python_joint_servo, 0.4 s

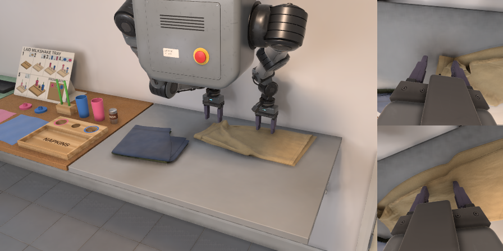R joints 62 -14 -130 15 -53 21 143, 553 -60 25, 0 0 -100, -13 -99 0, 63. L joints 24 2 -6 58 -29 -81 26, 543 200 37, 0 0 -100, -12 -99 0, 61. Torso joints 666. Base. Camera -996 -504 887, 78 43 -46, 46 -89 -4
right.servo_j([1.074, -0.245, -2.275, 0.256, -0.920, 0.360, 2.495])
right.gripper.move(0.063)
left.servo_j([0.412, 0.042, -0.102, 1.016, -0.504, -1.406, 0.457])
left.gripper.move(0.061)
torso.move(0.666)
base.move(0.000, 0.000, 0.000)

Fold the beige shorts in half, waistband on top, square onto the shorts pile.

right.servo_j([1.058, -0.272, -2.480, 0.243, -0.814, 0.498, 2.648])
right.gripper.move(0.060)
left.servo_j([0.427, 0.051, -0.131, 0.955, -0.479, -1.352, 0.450])
torso.move(0.667)
